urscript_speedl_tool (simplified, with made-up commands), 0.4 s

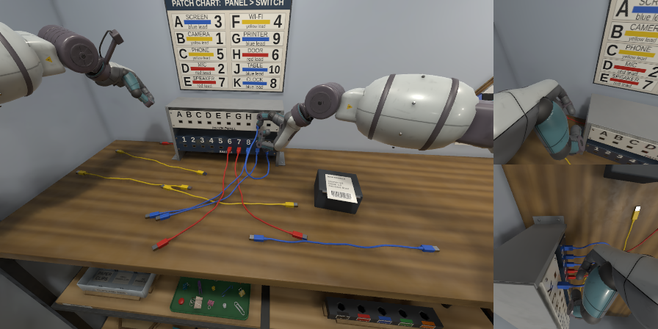R 32 283 630, -78 10 61, -2 98 -18, 13, tips 24 35 133, 26 81 136, 9 54 92. L -324 208 690, 51 83 24, 42 1 -91, 14, tips 24 -34 133, 26 -82 135, 9 -54 93. Base. Head -5 34. Camera 460, 0 56 83, 100 0 0

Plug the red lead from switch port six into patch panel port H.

right: speedl(in_tool([-0.012, 0.001, -0.019, 0.00, 0.00, 0.00]), a=5)
right: rq_move(225)
right: set_thumb([0.000, 0.000, 0.000])
right: set_index([0.000, 0.000, 0.000])
right: set_middle([0.000, 0.000, 0.000])
left: speedl(in_tool([0.000, 0.000, 0.000, 0.00, 0.00, 0.00]), a=5)
left: rq_move(225)
left: set_thumb([0.000, 0.000, 0.000])
left: set_index([0.000, 0.000, 0.000])
left: set_middle([0.000, 0.000, 0.000])
set_base([0.000, 0.000, 0.000])
set_head([0.00, 0.00])
